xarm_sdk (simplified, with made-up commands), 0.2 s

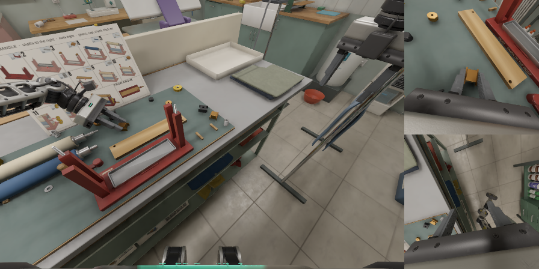R 419 -330 1119, 0 0 -100, -82 -58 0, 71. L 499 307 912, 0 -71 -71, -100 1 0, 28. Base. Head 0 50. Camera 117 0 1309, 64 0 -77, 0 -100 0
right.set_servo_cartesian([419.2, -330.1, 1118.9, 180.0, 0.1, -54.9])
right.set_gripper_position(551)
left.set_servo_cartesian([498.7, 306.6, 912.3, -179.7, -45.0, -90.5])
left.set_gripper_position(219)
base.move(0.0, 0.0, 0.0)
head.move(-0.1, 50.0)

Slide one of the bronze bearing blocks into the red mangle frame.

right.set_servo_cartesian([419.0, -330.2, 1118.9, 180.0, 0.1, -54.9])
left.set_servo_cartesian([498.7, 306.1, 918.3, -179.6, -45.0, -90.6])
left.set_gripper_position(142)
